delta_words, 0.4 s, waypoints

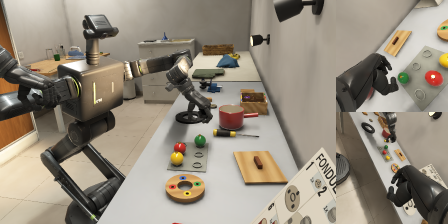R -359 233 667, 0 100 0, 93 0 37, 1, tips 18 34 107, 19 59 108, 7 43 74, -10 40 66, -22 39 60. L 109 424 967, 0 100 0, -87 0 49, 12, tips 17 -27 106, 18 -65 108, 6 -43 74, -10 -40 66, -21 -39 60. Base. Camera 1316, -2 35 93, 100 5 0

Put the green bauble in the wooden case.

R right 0 open 1t500500500i500499500m499500499r500500500l500500500 L right 2 down 63 near 1 tipaway 3 tipright 1 close 3t501497500i500500499m500500500r500500499l500500500 B500500500
